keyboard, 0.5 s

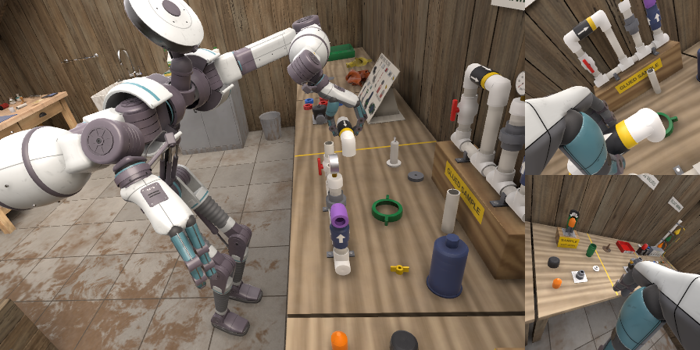R -220 420 438, 1 100 0, 61 -1 -79, 119, tips 21 -14 152, 30 130 154, 6 130 155. L 203 475 987, 0 100 -1, -99 0 11, 44, tips 21 -25 153, 33 -90 154, 9 -90 154. Base. Camera 757, -9 52 85, 98 18 0

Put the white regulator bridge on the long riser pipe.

L> a56 r36 s55 x15
